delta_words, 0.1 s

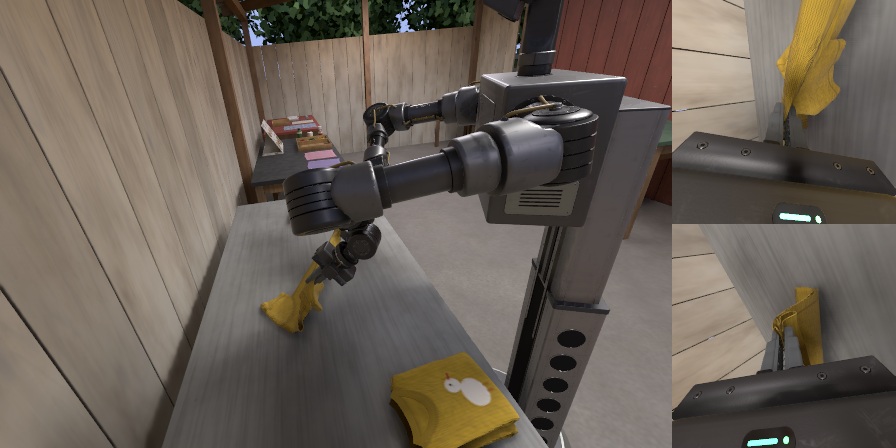R -30 526 1020, -73 66 19, 64 75 -17, 5. L -114 526 706, -72 66 19, 64 75 -17, 4. Base. Camera 680, -4 45 89, 100 9 0

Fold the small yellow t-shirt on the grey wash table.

R right 1 tipaway 1 tipleft 3 close 5 L down 1 near 1 tipaway 1 tipleft 3 close 4
